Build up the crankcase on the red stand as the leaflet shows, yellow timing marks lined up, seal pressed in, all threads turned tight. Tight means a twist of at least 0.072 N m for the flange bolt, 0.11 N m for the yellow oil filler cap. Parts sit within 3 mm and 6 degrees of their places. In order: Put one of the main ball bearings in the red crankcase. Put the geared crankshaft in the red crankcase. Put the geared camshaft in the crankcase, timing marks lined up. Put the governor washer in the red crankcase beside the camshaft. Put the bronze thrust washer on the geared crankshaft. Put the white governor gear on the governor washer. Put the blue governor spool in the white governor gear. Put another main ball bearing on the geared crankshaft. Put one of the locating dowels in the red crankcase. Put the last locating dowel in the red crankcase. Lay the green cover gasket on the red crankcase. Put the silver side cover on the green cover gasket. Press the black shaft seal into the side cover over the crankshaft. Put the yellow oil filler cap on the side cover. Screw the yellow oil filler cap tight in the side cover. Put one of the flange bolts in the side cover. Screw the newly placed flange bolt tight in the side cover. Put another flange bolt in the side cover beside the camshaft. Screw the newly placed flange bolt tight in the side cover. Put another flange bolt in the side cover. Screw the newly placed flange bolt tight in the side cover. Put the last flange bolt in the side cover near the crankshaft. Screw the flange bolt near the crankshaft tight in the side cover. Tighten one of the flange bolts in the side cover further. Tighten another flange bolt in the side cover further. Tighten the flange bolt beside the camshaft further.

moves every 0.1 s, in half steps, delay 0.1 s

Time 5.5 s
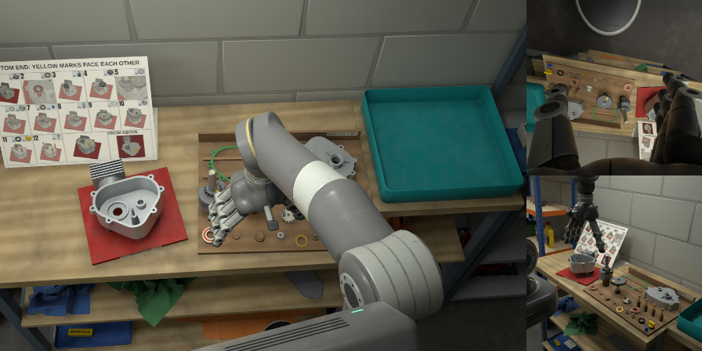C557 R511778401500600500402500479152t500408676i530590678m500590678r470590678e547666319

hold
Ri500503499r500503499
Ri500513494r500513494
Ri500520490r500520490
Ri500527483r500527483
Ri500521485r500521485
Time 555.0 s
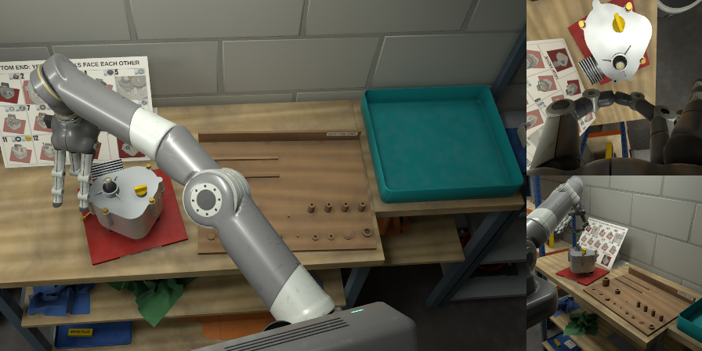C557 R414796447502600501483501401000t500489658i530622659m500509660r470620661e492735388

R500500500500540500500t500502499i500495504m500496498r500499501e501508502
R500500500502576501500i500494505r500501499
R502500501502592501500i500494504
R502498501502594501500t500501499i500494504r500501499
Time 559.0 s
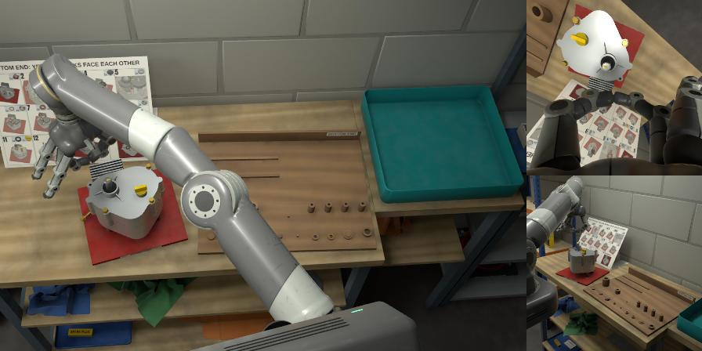C557 R414796447502600501421502439000t500487658i530614666m500509660r470617664e491735387

R502500499498420499500m500508500
R502500501498406499500t500497500i500505496m500504500e505504505
R500500500498404499500i500505496
R502502501498404499500i500505496
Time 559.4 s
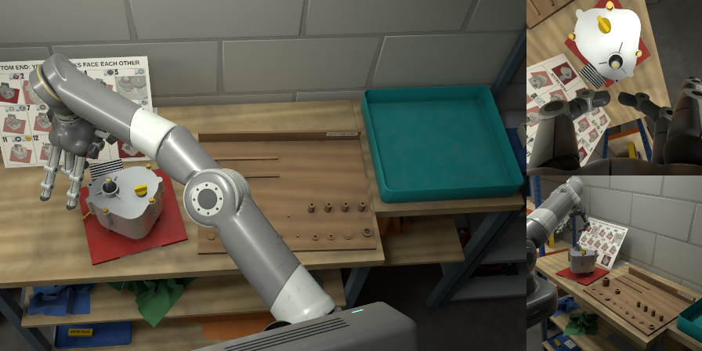C557 R414796447502600501477501403012t500482658i530618663m500516660r470625657e492735388

R502500501498406499500i500505496
R502500501500436500500i500505496
R500500500500474500500
hold
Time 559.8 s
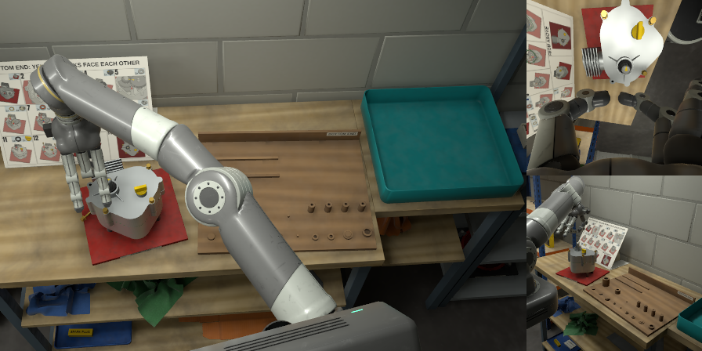C557 R415796447502600501525501403012t500481658i530623658m500516660r470625657e493734388

Ri500502498
Rt500502500i500502498m500498500
R502500501500500500500t500505500m500495500
R502500501500498500500
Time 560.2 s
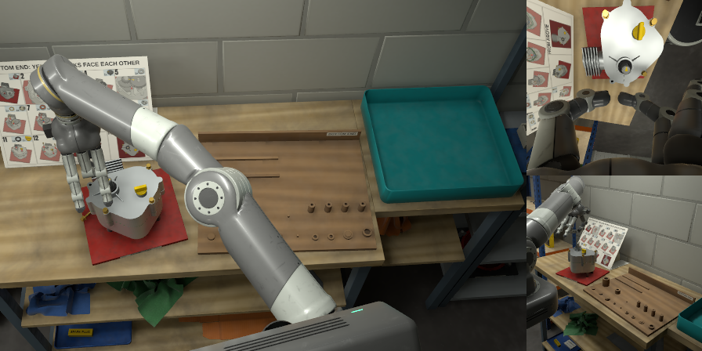C557 R414796447502600501525500403008t500483658i530622659m500514660r470625657e493735388

R500498500500500500500t500504500m500495500
R500498500500506500500t500504500m500495500
R500500500500536500500t500504500m500495500
R500500500502572501500t500504500
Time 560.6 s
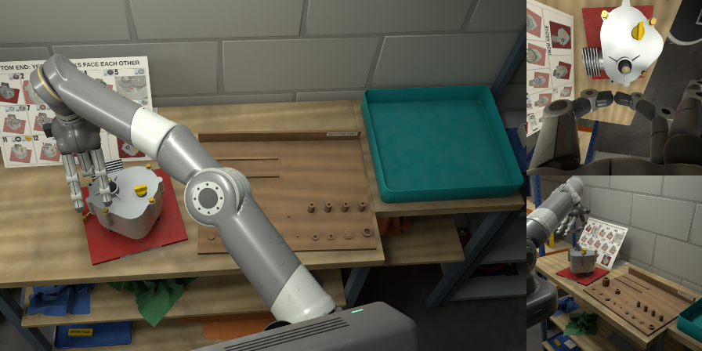C557 R414796447502600501513500401000t500488658i530622659m500509660r470625657e492735388

R500500500502588501500t500500499i500502498m500498499e501504502
R500500500502592501500t500501499i500499500m500496498r500497502
R499500502502594501500i500498502r500495504
R500498500502594501500t500502499i500498502r500495505
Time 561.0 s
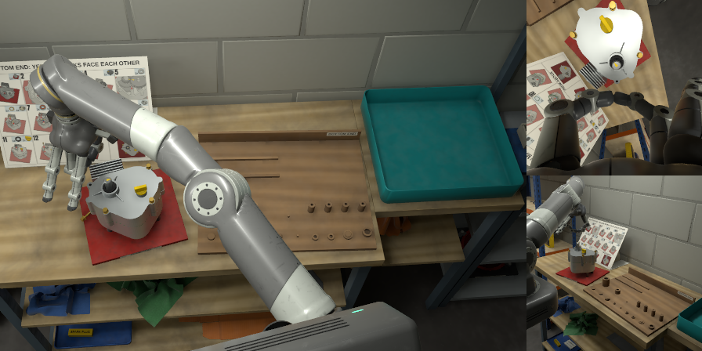C557 R414796447502600501446502416000t500488658i530618663m500508660r470621660e492735388

R501500498502584501500i500499500r500492506
R500500500502550501500i500499501r500492506
Ri500498501r500494505
Ri500496503r500496503
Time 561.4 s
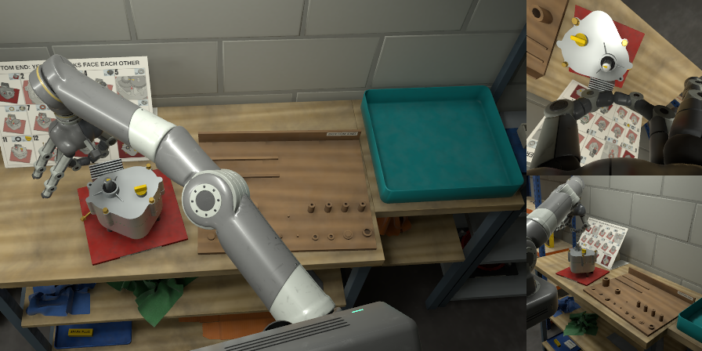C557 R414796447502600501417503445000t500488658i530618663m500508660r470613666e492735387

Ri500499501
Rr500500499
R500498500499494502500t500499500i500508493m500500499r500505496
R500498500498480499500t500496500i500508493m500505500r500511492
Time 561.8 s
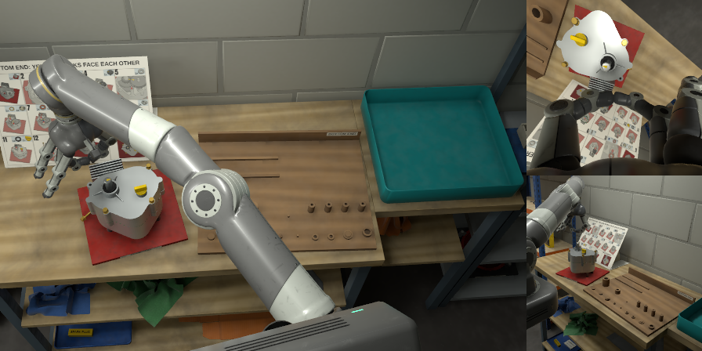C557 R414796447502600501418502443000t500488658i530616665m500508660r470612666e492735388

R502498499498448499500t500494500i500509492m500508500r500511491
R501500498498418499500i500510491m500508500r500508493e507500504
R504498501498406499500m500505500
R502502501498404499500t500498500i500505496
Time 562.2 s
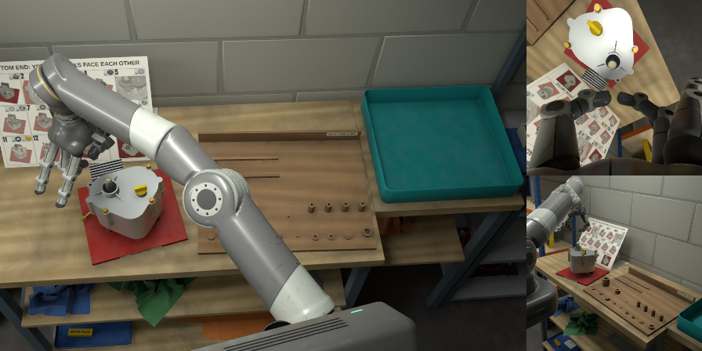C557 R414796447502600500460501408010t500482658i530621660m500516660r470624657e492735388

R500502500500404500500i500505496
R500500500498406499500i500503497
R502498501498438499500
R500500500500478500500
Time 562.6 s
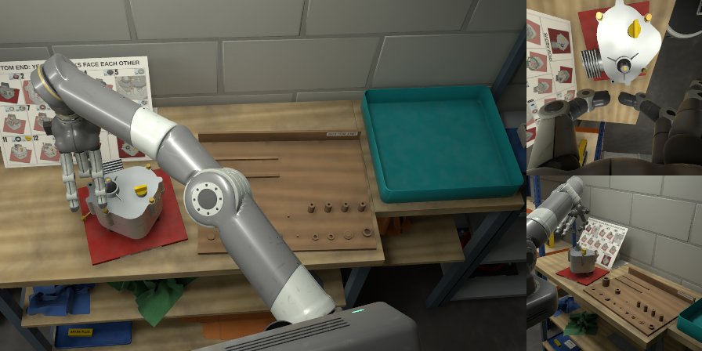C557 R414796447502600500523500403012t500481658i530623659m500517660r470624657e492735388

R500500500i500503497
hold
Rt500503500i500503498m500497500
R500500500500514500500t500505500m500495500
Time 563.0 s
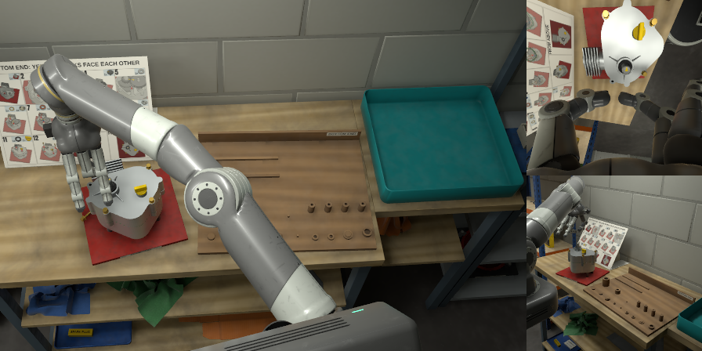C557 R414796447502600501524500403011t500482658i530623659m500516660r470624657e493734388

R500500500500532500500m500495500e499508502
R501500498500530500500t500504500m500495500
R502500501500518500500t500504500m500495500
R502498501502536501500t500504500m500495500
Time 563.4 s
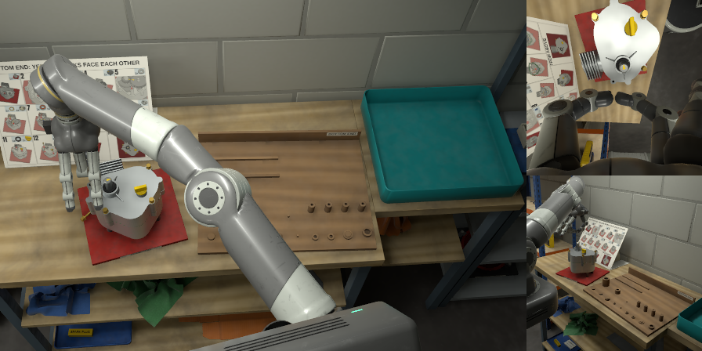C557 R414796447502600500505500400000t500487658i530624657m500510660r470624657e493735388

R500500500502568501500t500504500
R500500500502586501500t500501499i500499501m500497498r500499501
R498500499502588501500t500502498i500494505m500496497r500496503
R500500500502588501500i500493506r500495504
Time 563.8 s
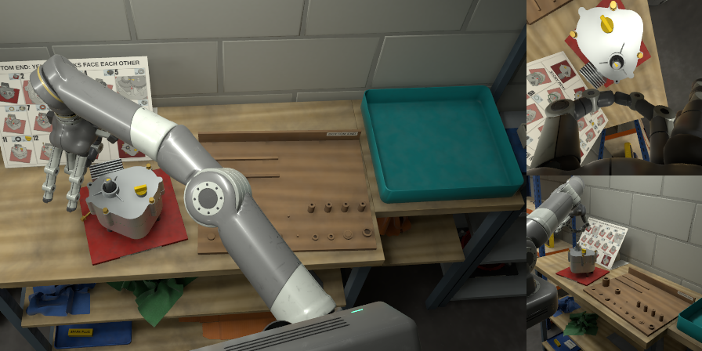C557 R414796447502600501448502415000t500489658i530623658m500508660r470623658e492735388

R500500500502586501500t500502499i500492506m500496498r500495504e500506500
R500500500499556502500i500493505r500496503
R500500500499520502500i500494505r500496503
Ri500496503r500496503
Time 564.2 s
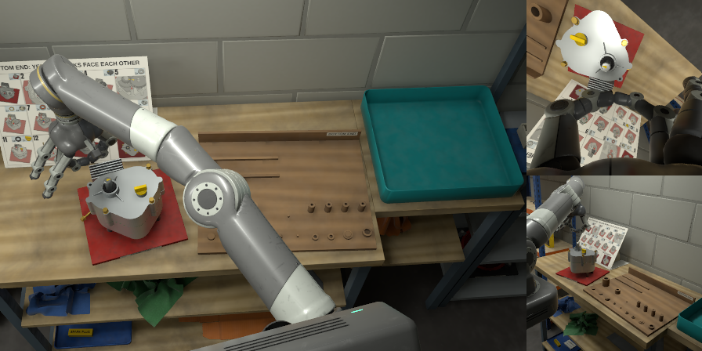C557 R414796447502600501417502444000t500489658i530614665m500508660r470617662e492735388

Rt500501499i500497502r500497503
Rm500497498r500497502
R502500501500496500500t500499500i500502499m500499499r500501500
R502498501500488500500t500496500i500508494m500504500r500506496
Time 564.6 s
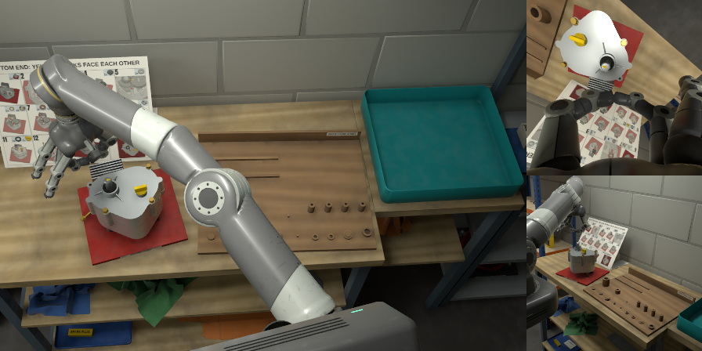C557 R414796447502600501418502443000t500488658i530612667m500508660r470615665e493735388

R500496500500458500500t500493500i500512491m500509500r500509493
R500498500499424498500t500493500i500511491r500507494
R502500501499408498500i500506495
R500502500498404499500t500498500
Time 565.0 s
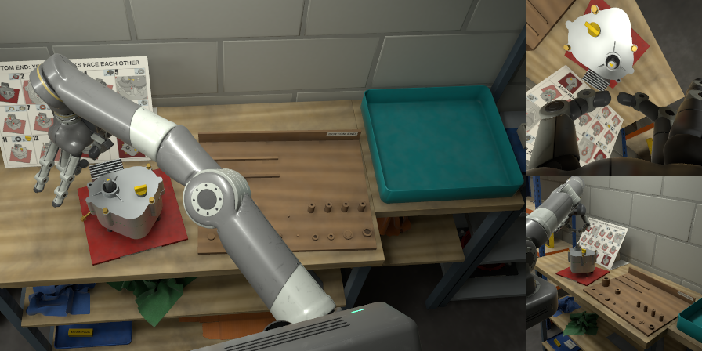C557 R414796447502600501455502411012t500481658i530623658m500516660r470624658e492735388

R502500501498404499500i500502498
R502500499498404499500i500502498e503502505
R501500498498428499500
R500502500500468500500
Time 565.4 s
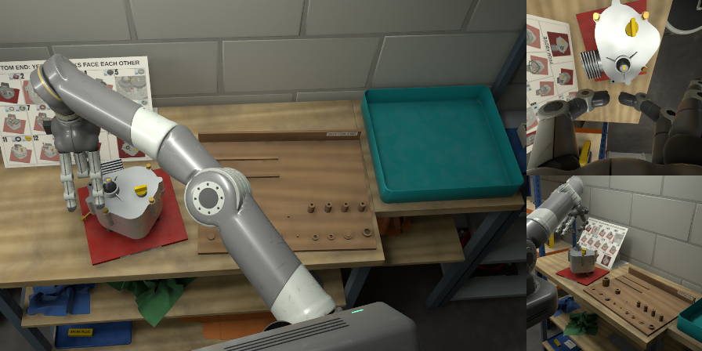C557 R415796447502600501521500402013t500481658i530623659m500517660r470624657e493735388

hold
R500498500500500500500
hold
hold
